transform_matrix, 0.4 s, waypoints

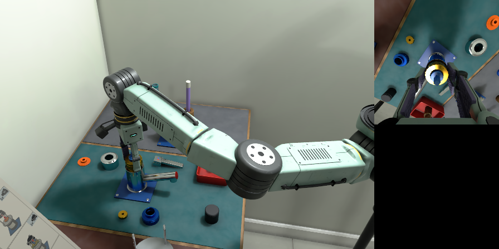R 826 173 941, 0 0 -100, 76 -65 0, 46. Camera 414 727 1583, 32 -73 -61, -92 -40 0
matrix: 0.651 0.759 -0.001 0.826 0.759 -0.651 -0.005 0.173 -0.005 0.002 -1.000 0.941; gripper: 0.046

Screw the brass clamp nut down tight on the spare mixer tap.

matrix: 0.682 0.731 -0.001 0.826 0.731 -0.682 -0.003 0.173 -0.003 0.001 -1.000 0.941; gripper: 0.071
